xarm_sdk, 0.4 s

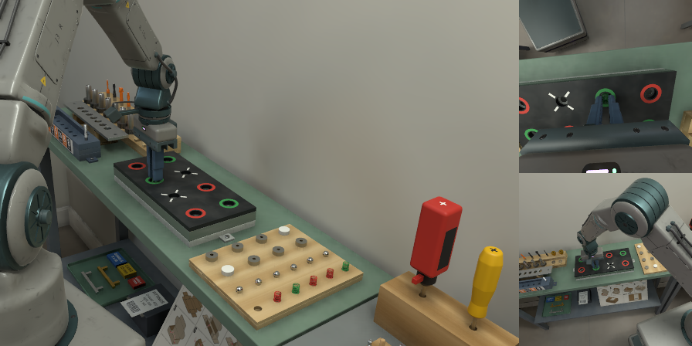R 534 287 60, 0 0 -100, 23 97 0, 11. Base. Camera -146 -526 552, 72 56 -42, 63 -77 6
arm.set_servo_cartesian([534.0, 286.6, 60.5, -180.0, -0.1, 166.4])
arm.set_gripper_position(83)
base.move(0.0, 0.0, 0.0)

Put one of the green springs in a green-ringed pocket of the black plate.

arm.set_servo_cartesian([529.9, 284.4, 60.4, -180.1, -0.2, 166.4])
arm.set_gripper_position(52)
